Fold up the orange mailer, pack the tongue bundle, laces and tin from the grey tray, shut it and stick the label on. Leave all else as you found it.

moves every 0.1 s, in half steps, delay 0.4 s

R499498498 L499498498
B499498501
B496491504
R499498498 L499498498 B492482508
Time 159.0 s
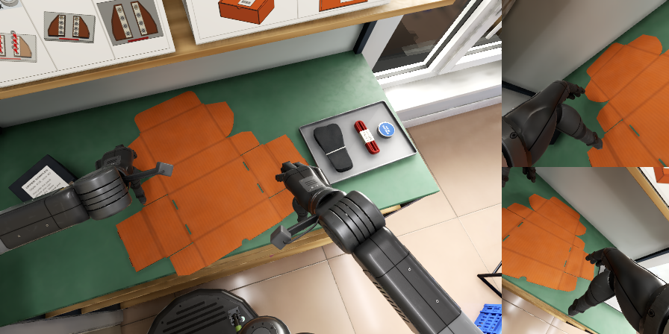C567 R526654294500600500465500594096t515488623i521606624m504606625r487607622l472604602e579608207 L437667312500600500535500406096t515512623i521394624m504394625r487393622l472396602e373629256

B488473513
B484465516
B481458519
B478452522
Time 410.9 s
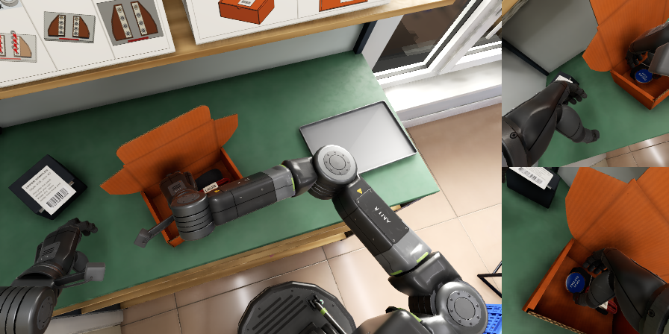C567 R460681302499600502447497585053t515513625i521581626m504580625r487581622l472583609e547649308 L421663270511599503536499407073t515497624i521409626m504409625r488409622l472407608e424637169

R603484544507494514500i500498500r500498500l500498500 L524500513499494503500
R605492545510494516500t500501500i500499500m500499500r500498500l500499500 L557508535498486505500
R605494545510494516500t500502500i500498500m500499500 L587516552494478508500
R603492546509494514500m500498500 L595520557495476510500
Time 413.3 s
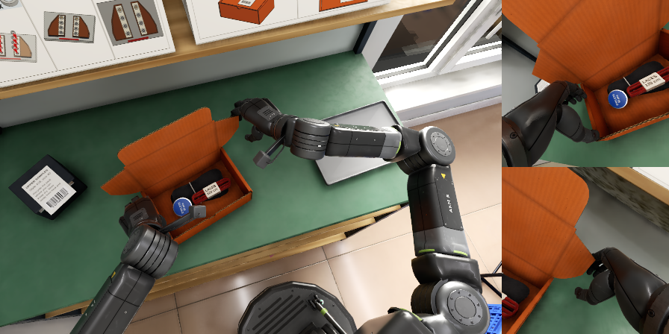C567 R500664344469593519444466575037t515521625i521573626m504573625r487573622l472575609e604652322 L449676288501600501559500419073t515498624i521410625m504409625r488409622l472407608e428633196

R511508460
R504510463i501498499
R498508465i501497499
R494506466 Lt502498500i500498500
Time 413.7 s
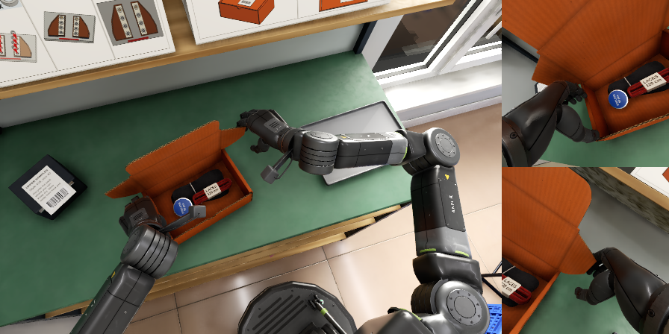C567 R504665336469593519444465575037t515521625i521574626m504573625r487573622l472575609e606653322 L449676288501600501559500419073t514498624i522410625m504409625r488409622l472407608e428633196

R485502465i500496499e482492502
R479500465
R471494468i500495500 Lt503498501i500498500
R469494473
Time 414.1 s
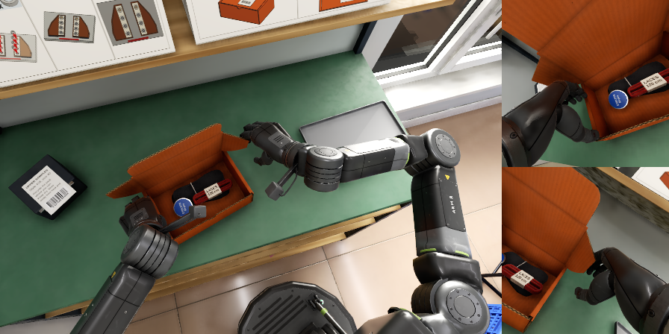C567 R505666328468593519444465575037t515521625i521575625m504573625r487573622l472575609e607654322 L449676288501600501559500419073t514497624i522410625m504409625r488409622l472407608e428633196

R477494483
hold
Lt504498501
Li499498500
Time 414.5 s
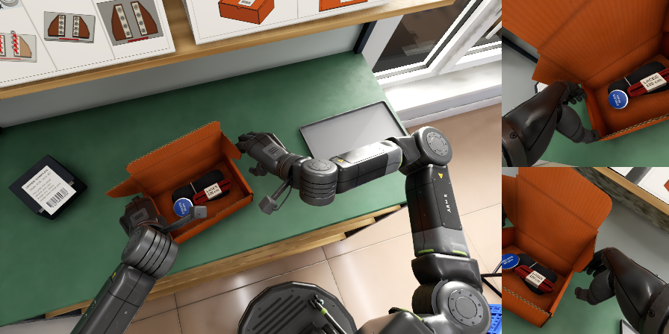C567 R501666322469593519444466575036t515521625i521573625m504573625r487573622l472575609e602653322 L450676288500600501559500419073t514497624i522409625m504409625r488409622l472407608e428633196

Ri501500500
R496500499497502497500
R494502500492508490500
R491504499489512487500i500501500
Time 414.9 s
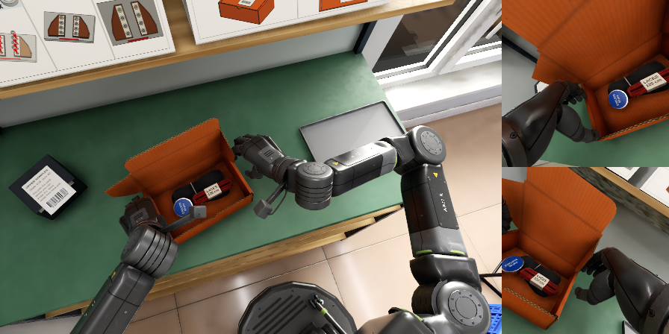C567 R500666320469593519444466575035t515521625i521570625m504573625r487573622l472575609e598652323 L450676288501600500559500419073t514497624i522409625m504409625r488409622l472407608e428633196

R489504500486514486500 Lt505498500
R490506501486512484500
R491510503486512484500
R491516505486510484500i500501500 Li499499501
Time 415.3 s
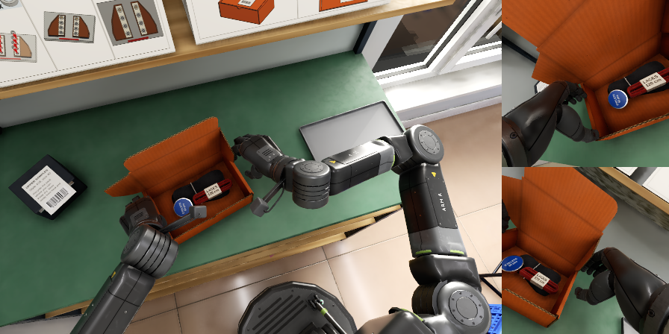C567 R500666320473595517445470578035t515521625i521571625m504573625r487573622l472575609e597651323 L450676288501600500558500419073t514497625i521409625m504409625r488409622l472407608e428633196

R491518505486510486500 Lt505498501
R491518505485510486500
R493518505485510488500i500501500
R495518504484510491500 Lt506498501
